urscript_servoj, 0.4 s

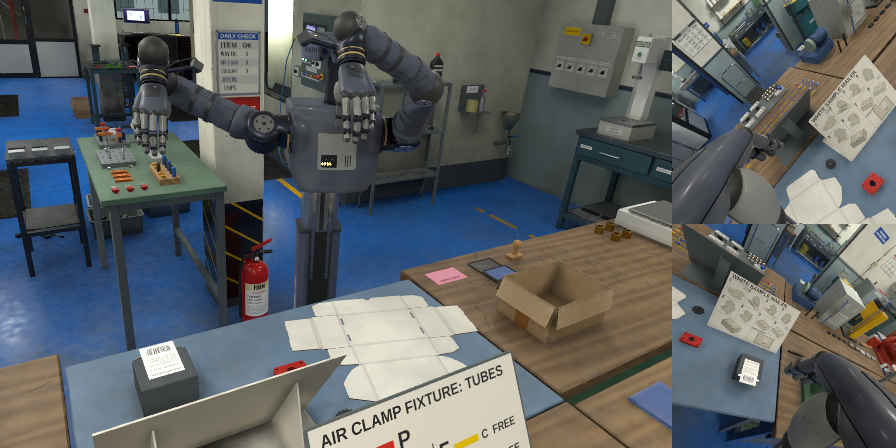R joints 44 119 -18 106 116 -74 6, 367 -488 503, 0 0 -100, 100 0 0, 96, tips 15 -12 123, 21 106 124, 4 106 125, -13 107 122, -28 104 102. L joints 125 -5 -79 52 -97 96 -123, 566 -91 591, -1 -3 -100, -100 1 1, 96, tips 15 12 123, 21 -106 124, 4 -106 125, -13 -107 122, -28 -104 102. Torso joints 814. Base. Camera 1613 -344 851, -89 21 -41, 20 98 6
servoj([0.7751, 2.0691, -0.3085, 1.8541, 2.0179, -1.2993, 0.1105]) # right
rq_move(0) # right
set_thumb([0.015, -0.012, 0.123]) # right
set_index([0.021, 0.106, 0.124]) # right
set_middle([0.004, 0.106, 0.125]) # right
set_ring([-0.013, 0.107, 0.122]) # right
set_little([-0.028, 0.104, 0.102]) # right
servoj([2.1803, -0.0904, -1.3834, 0.9010, -1.6904, 1.6808, -2.1476]) # left
rq_move(0) # left
set_thumb([0.015, 0.012, 0.123]) # left
set_index([0.021, -0.106, 0.124]) # left
set_middle([0.004, -0.106, 0.125]) # left
set_ring([-0.013, -0.107, 0.122]) # left
set_little([-0.028, -0.104, 0.102]) # left
set_torso([0.814])
set_base([0.000, 0.000, 0.0000])

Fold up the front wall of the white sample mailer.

servoj([0.7718, 2.0691, -0.3041, 1.8532, 2.0183, -1.3004, 0.1115]) # right
servoj([2.1295, -0.0392, -1.3867, 0.9638, -1.5181, 1.5554, -2.0338]) # left
set_base([0.000, 0.000, 0.0002])
